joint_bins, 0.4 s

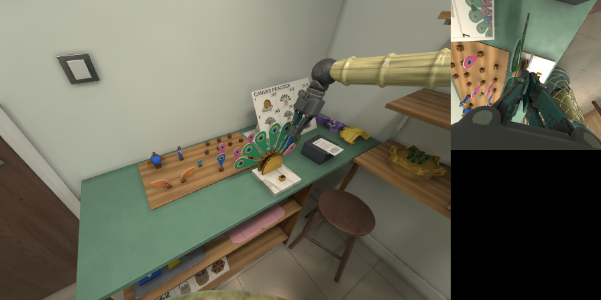R joints 132 46 44 95 -44 -74 89, 745 -278 196, -14 27 -95, -86 -50 -1, 2. Torso joints 498. Base. Head 0 39. Camera 136 -1 597, 78 0 -63, 0 -100 0

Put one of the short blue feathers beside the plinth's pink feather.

128 128 127 128 128 129 128 0 128 128 128 128 128 128
